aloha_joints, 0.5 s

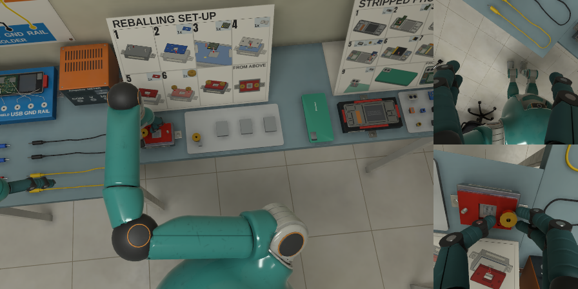R joints 167 -23 129 95 71 89 76, 535 -109 54, 1 1 -100, 32 95 1, 29, tips 0 -23 145, 12 23 147, -12 22 147. L joints 164 70 -87 85 -54 115 -34, 469 194 274, 0 0 -100, 0 -100 0, 126, tips 0 75 145, 12 -74 147, -12 -74 147. Torso joints 277. Base. Camera 162 -96 987, 23 -16 -96, -58 -81 0
[2.863, 1.225, -1.516, 1.484, -0.950, 2.010, -0.591, 1.00, 0.000, 0.075, 0.145, 0.012, -0.074, 0.147, -0.012, -0.074, 0.147, 2.913, -0.405, 2.245, 1.660, 1.244, 1.557, 1.324, 0.23, 0.000, -0.023, 0.145, 0.012, 0.023, 0.147, -0.012, 0.022, 0.147, 0.277, 0.000, 0.000, 0.000]

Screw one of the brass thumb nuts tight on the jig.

[2.864, 1.225, -1.516, 1.483, -0.950, 2.010, -0.591, 1.00, 0.000, 0.075, 0.145, 0.012, -0.074, 0.147, -0.012, -0.074, 0.147, 2.905, -0.402, 2.237, 1.647, 1.246, 1.562, 0.229, 0.23, 0.000, -0.023, 0.145, 0.012, 0.023, 0.146, -0.012, 0.023, 0.147, 0.278, 0.000, 0.000, 0.000]
